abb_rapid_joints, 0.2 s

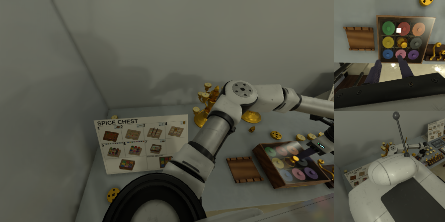R joints 44 100 95 75 78 87 55, 330 -605 212, -1 0 -100, 13 -99 0, 42. Torso joints 685. Base. Head -12 48. Camera 247 -16 695, 65 -14 -74, -21 -98 0
MoveAbsJ [43.8,99.9,95.4,75.0,78.3,87.1,54.6], vmax, fine, tool0;
g_MoveTo 42.1;
Set_torso [685.2];
Set_base [0.0,0.0,0.0];
Set_head [-11.9,48.1];

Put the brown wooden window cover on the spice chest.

Stop;
